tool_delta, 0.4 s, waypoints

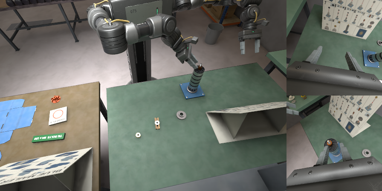R 254 544 591, 68 71 -18, -26 0 -97, 36. L 610 574 712, 9 70 -70, -99 0 -13, 76. Base. Camera 790, -4 81 58, 100 5 0

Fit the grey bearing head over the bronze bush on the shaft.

R397615550460500540500 L500500501
